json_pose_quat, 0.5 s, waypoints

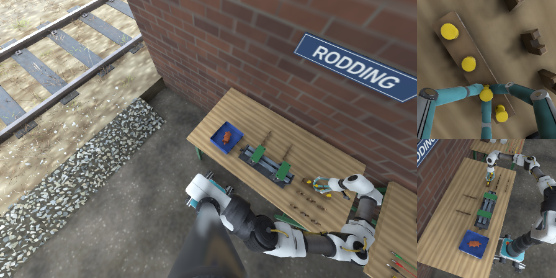R 533 -562 51, -4 5 -100, -50 87 6, 9, tips 0 -12 200, 9 6 200, -9 5 200. Base. Camera 23 21 1119, 28 23 -93, 61 -79 -1
{"arm": {"position": [0.533, -0.562, 0.051], "rotation": [0.010, 0.258, -0.966, -0.030], "gripper": 0.009, "thumb": [0.000, -0.012, 0.200], "index": [0.009, 0.006, 0.200], "middle": [-0.009, 0.005, 0.200]}, "base": [0.000, 0.000, 0.000]}

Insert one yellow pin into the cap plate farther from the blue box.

{"arm": {"position": [0.525, -0.543, 0.110], "rotation": [0.010, 0.258, -0.966, -0.031], "gripper": 0.000, "thumb": [0.000, -0.001, 0.197], "index": [-0.005, -0.003, 0.194], "middle": [0.003, -0.003, 0.194]}}
